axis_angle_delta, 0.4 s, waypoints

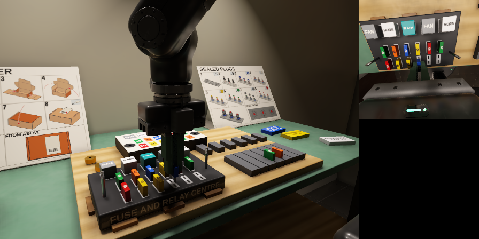R 390 240 89, 0 0 -100, -3 -100 0, 8. Camera 71 415 270, 83 -50 -25, -51 -86 0

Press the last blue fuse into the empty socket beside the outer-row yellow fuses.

position: 0.0 0.0 -1.3; rotation: -0.46 -0.88 -0.08 0.1; gripper: 0.0
